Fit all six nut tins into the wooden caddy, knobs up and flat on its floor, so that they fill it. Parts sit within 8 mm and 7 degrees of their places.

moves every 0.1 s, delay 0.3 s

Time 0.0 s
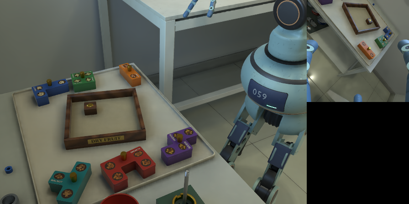C536 R532592522446562442423492563142t500418647i571541647m429541647e597493505

hold
B504498500
B514493500
B527486500
B539479500
B547475500
B550473500
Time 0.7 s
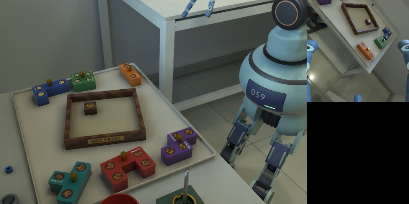C536 R527592520446561442423491563142t500418647i571541647m429541647e591493503

B550474500
B544477501
B535482501
B524487500
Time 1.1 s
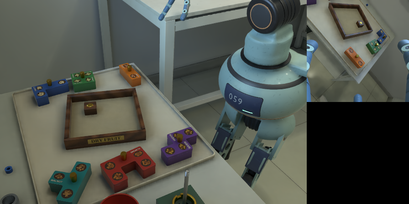C536 R506592514446562442423492563142t500418647i571541647m429541647e574493498

B510494500
hold
hold
hold
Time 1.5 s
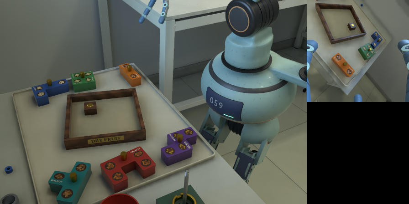C536 R490593508447562442423492563142t500418647i571541647m429541647e556493492

hold
hold
hold
hold
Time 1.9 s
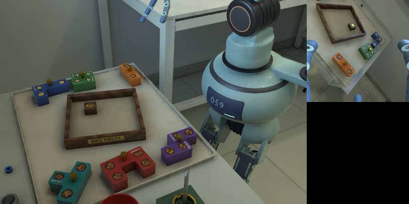C536 R492592509446562442423492563142t500418647i571541647m429541647e556493492

R498501500500501499500t500511500i491495500m509495500
R494501499500501498500t500512500i490494500m510494500
R489502498499502497500t500511500i491495500m509495500
R484504497499503496500t500507499i491495499m509495499
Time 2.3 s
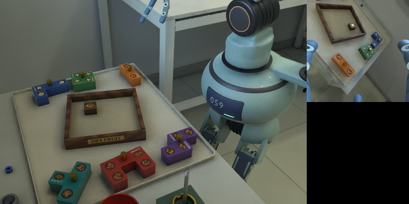C536 R491592509446562442423492563142t500421647i569540647m431540647e556493492

R479506496499505494500t500506500i491495500m509495500
R475507495499506492500t500505500i491495500m509495500
R471508494499507491500t500506500i490494500m510494500
R466509493499509489500t500507500i490494500m510494500
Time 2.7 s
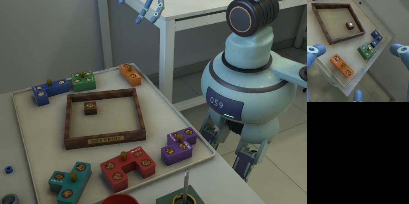C536 R484594507448565444426498567114t500434647i556532647m444532647e553493492

R463510492499510488500t500508500i490494500m510494500
R462510492499511488500t500508500i490494500m510494500
R463510492499511488500t500508500i490494500m510494500
R465510492499511489500t500508500i490494500m511494500
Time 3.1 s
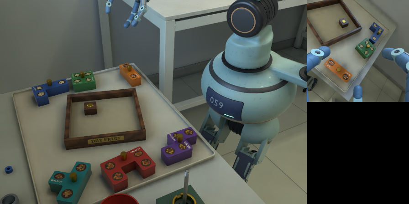C536 R472598505452571448433509574094t500441647i546526647m454526647e549495492

R467509492500512489500t500508500i490494500m510494500
R469509492500512490500t500511500i495497500m505497500
R471509491500511490500t500512500i496498500m504498500
R472509491500511490500t500512500
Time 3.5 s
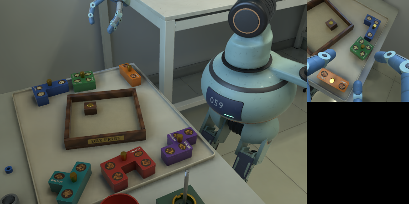C536 R457602501458579454449522583069t500451647i534520647m466520647e540498493

R473508492500512491500t500505499i491495498m509495498
R475508492500512492500t500504500i499500500m501500500
R477508492501512492500
R477507491501512491500
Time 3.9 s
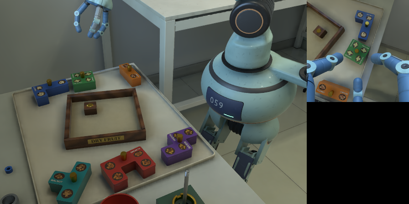C536 R443607497465586462471529591050t500465647i528516647m472516647e529503492

R478507491501512491500i502501500m498501500
R479508492501512492500
R480508491501512492500
R481508491502513492500
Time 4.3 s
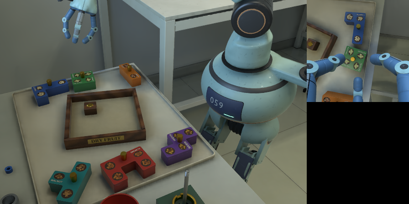C536 R433610493471591469491530595050t500467647i528517647m472517647e521508490

R481508491502513492500
R482508490502513493500
R483508490503514492500
R484508490503515492500
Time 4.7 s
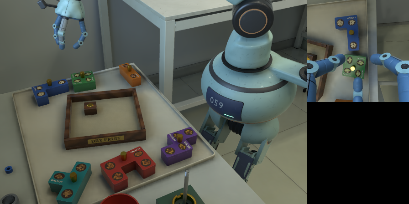C536 R426614489477594475510528596050t500467647i529517647m472517647e515513489

R485509488503515493500
R486510488503515493500
R487511488504516492500
R488512488505516493500
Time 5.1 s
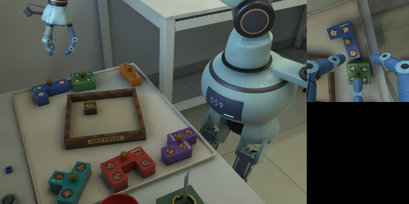C536 R418618484485598484536520591050t500467647i529517647m472517647e506522485

R490512489505515494500
R493512490504514495500
R495513491504512496500
R496514492503509496500
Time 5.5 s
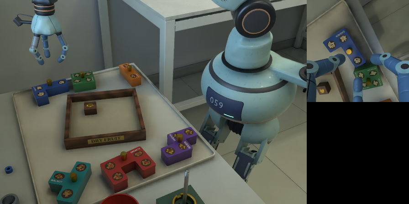C536 R413623479494600494558509581050t500467647i529517647m472517647e498532481

R498516494502507497500
R499516497502505499500
R500513499
R500508499500501500500
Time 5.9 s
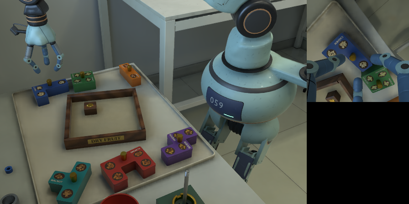C536 R411628476499600499569502572050t500467647i529517647m472517647e495538479

hold
hold
hold
R501503497t500507500i495497500m505497500
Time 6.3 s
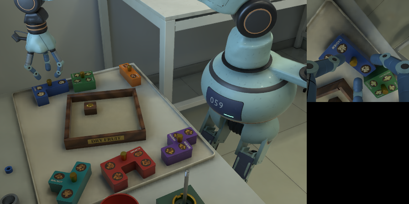C536 R411633476500600500572500570050t500467647i529517647m472517647e493541478

R501507494t500513500i490494500m510494500
R501511493t500513500i490494500m510494500
R501513495t500513500i489494500m511494500
R501511497i489494500m511494500
R500508499t500506500i493496500m505497500
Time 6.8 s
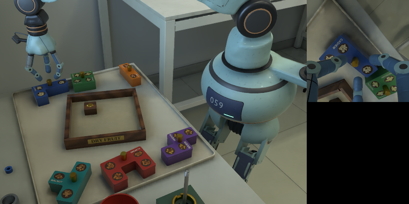C536 R412635474500600500572500570036t500476647i523513647m477513647e492542477

R500505500t500504500i495497500m505497500
R500503500t500503499i497498498m503498498
Rt500506496i493496495m508495495
Rt500508495i490494493m510494493
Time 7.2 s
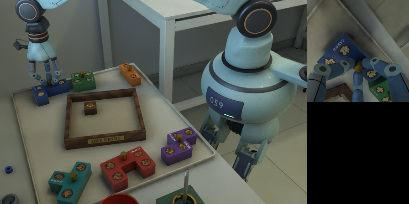C536 R412640473500600500572500570014t500486647i513508647m487508647e492543476

Rt500507496i491495495m509495495
Rt500508496i490494494m511494494
R500498500t500509496i489494494m511493494
R500494500m512493494
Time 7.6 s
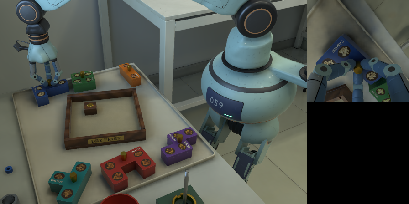C536 R412640473500600500572500570011t500487646i512507646m488507646e492544476

R500488500i488493493m512493493
R500477500t500510495
R501468500
R503466497t500512494i486493492m514492492
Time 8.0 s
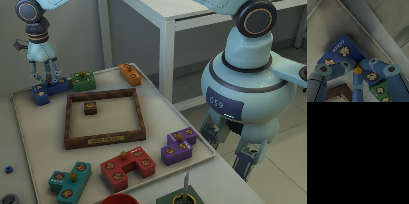C536 R412639473500600500572500570010t500487646i512507646m489507646e492543476

R507471492500497499500i486492492m514492491
R515476483500487499500
R522481475500477499500
R527485471500467499500
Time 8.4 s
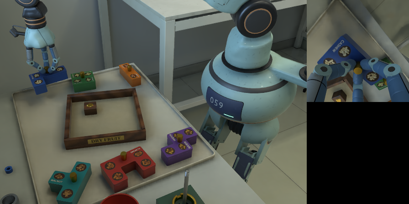C536 R414624471500600500570500571010t500488646i512507646m489507646e496536476

R528489470499460499500
R528492469499456499500
R528496469499456499500
R527500470499458498500
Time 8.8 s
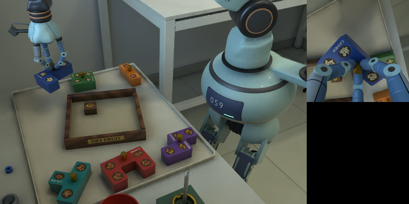C536 R423618461501600500538500592010t500488646i512507646m489507645e502527471

R525503473499462499500
R521507478499474499500
R515510484500486499500
R508512491
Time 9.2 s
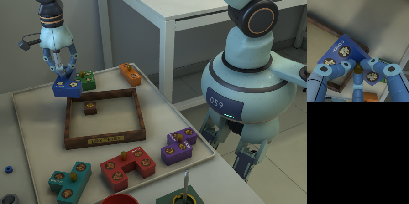C536 R437618447501600500468501595010t500488646i512507646m489507645e512518464

R503510496
R501505499499500500500
hold
R500500501
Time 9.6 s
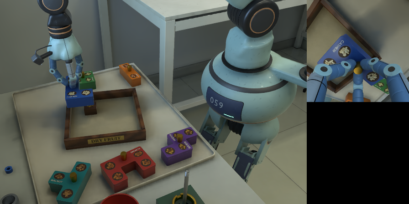C536 R441622442502600500456501590010t500488646i512507646m489507645e513518462

hold
hold
R500499500t500512493i486493492m514491492
R500501500
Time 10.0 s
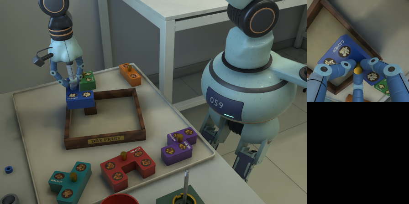C536 R441623442502600499456502590010t500488646i512507646m489507645e513518462

R501503501498500499500
R501507501497501498500
R501510501497501497500
R501510501497501498500
R500508500498501499500
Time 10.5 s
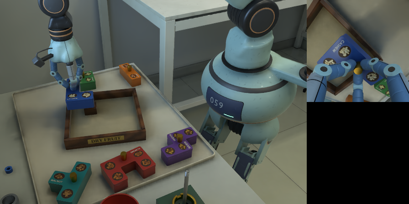C536 R441624442503600498457504590010t500488646i511507646m489507646e512519463

R500508501
R500509500
R500509500
R500510500
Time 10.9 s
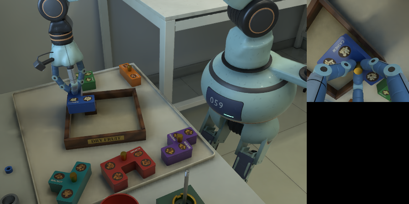C536 R442628443506600494458507590010t500488646i511507646m489507646e510521463

R501511500
R501512500
R500511500
R500508500
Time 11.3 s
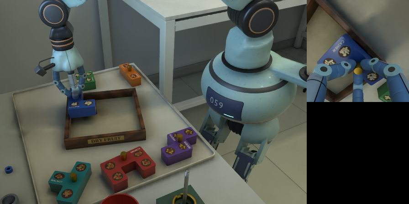C536 R442632443506600494458507590010t500488646i511507646m489507646e509522463

R500505500
R500504500
hold
hold
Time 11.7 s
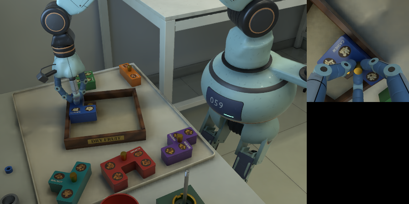C536 R442637443506600494458507590010t500488646i511507646m489507646e507524462

R500500500
hold
hold
Rt500506497i493497497m508496496
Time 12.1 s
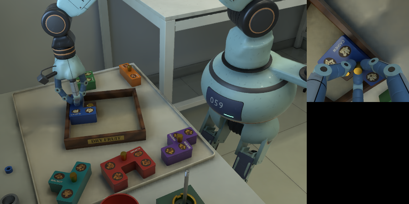C536 R442638443506600494458507590010t500488646i511507645m489507646e507525462

R500499500t500501500i499500500m501500500
Rt500498500i502501500m498501500
R500498500t500496500i503502500m497502500
R500494500t500489500i509505500m491505500
R500489501t500481500i517509500m484509500
R499485505t500485500i513507500m486508500
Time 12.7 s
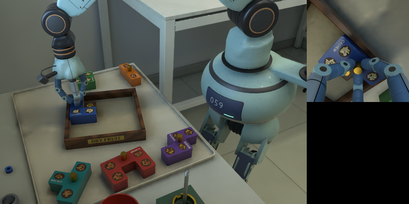C536 R442638443506600494458507590014t500486646i513508646m487508646e507525462

R499482511501499500500m491505500
R499483526502498501500i503502500
R498487541502496502500
R497492550502495502500
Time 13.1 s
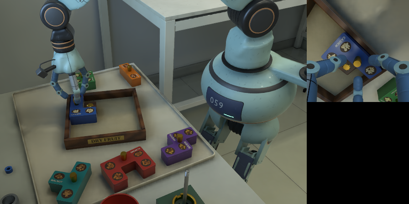C536 R442632444506600495458507590046t500468646i527515646m473516646e508523463

R496497554502494502500
R496500554502494502500
R497503551502494502500
R497507543502495501500
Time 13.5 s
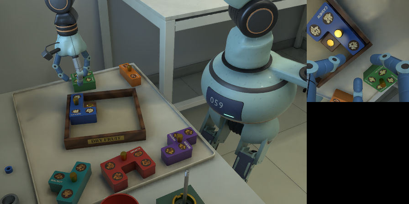C536 R440627462503600497452504588050t500467646i528516646m471517646e511518470

R498510534501497501500
R499511520
R500510507501499500500
R500506501
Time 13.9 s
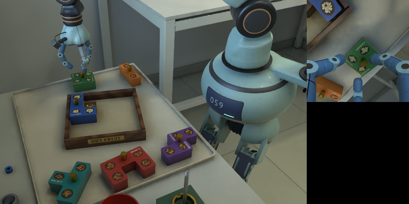C536 R438630485500600499445501583050t500467646i528517646m471517646e509519480

R500502500
hold
hold
R499505499t500505500i496498500m505497500
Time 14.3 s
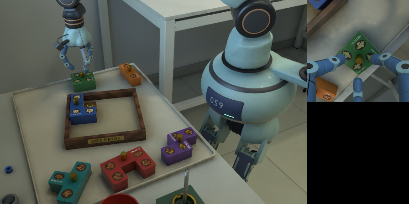C536 R438633487500600500444500583050t500467646i528517646m471517646e508520481

R498510499t500511500i491495500m510494500
R498513499t500511500
R498514499t500511500i491494500m510494500
R499511500t500511500i491494500m510494500
R500507500t500509500i491494500m509495500
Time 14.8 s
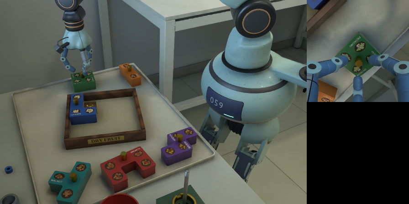C536 R438636486500600500444500583037t500475646i523514646m477513647e507521481

R500504500t500505500i496498500m505497500
Rt500499500i496498500m501500500
Rt500502499i497499499m504498498
Rt500508496i491495495m510494494
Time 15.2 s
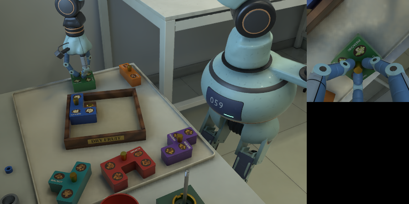C536 R437640486500600500444500583013t500487647i514507647m487508647e504524481

R500499500t500510496i489494494m513492493
R500494500t500509496i489494494
R500486500m511493494
R500476500i489494494
R500468499m512493493
R501469495t500510495i487493493m513492492
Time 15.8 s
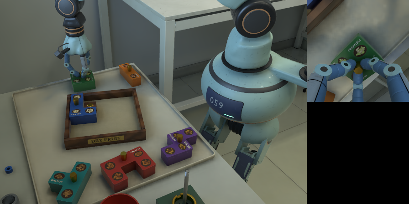C536 R437639486500600500444500583010t500488646i512507646m489507646e505522481

R503474488t500511494i486492491m515492491
R505479472500501500500t500512494i485492491m516491490
R508482458499502499500
R509485450499503499500
